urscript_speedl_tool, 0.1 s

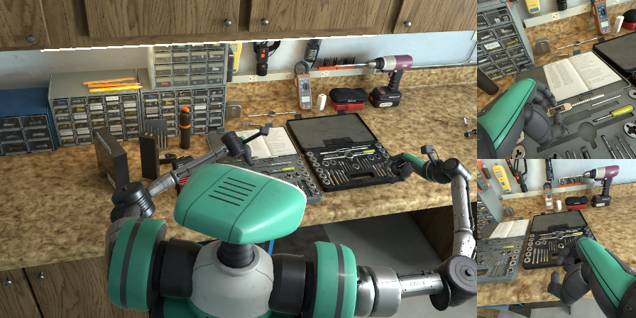R 524 927 1018, -67 74 7, 10 0 99, 5, tips 17 32 107, 18 62 108, 6 43 74, -10 40 66, -21 39 59. L 118 1018 1155, 43 89 12, 28 -1 -96, 4, tips 18 -33 106, 18 -59 108, 6 -45 63, -10 -43 55, -22 -42 51. Base. Camera 1070, 5 66 75, 100 -8 0

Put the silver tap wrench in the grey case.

speedl(in_tool([0.000, 0.000, 0.000, 0.00, 0.00, 0.00]), a=5) # right
rq_move(240) # right
set_thumb([0.000, 0.000, 0.000]) # right
set_index([0.000, 0.000, 0.000]) # right
set_middle([0.000, 0.000, 0.000]) # right
set_ring([0.000, 0.000, 0.000]) # right
set_little([0.000, 0.000, 0.000]) # right
speedl(in_tool([0.047, 0.028, 0.072, 0.00, 0.00, 0.00]), a=5) # left
rq_move(255) # left
set_thumb([0.000, 0.000, 0.000]) # left
set_index([0.000, 0.000, 0.000]) # left
set_middle([0.000, 0.000, 0.000]) # left
set_ring([0.000, 0.000, 0.000]) # left
set_little([0.000, 0.000, 0.000]) # left
set_base([0.000, 0.000, 0.00])
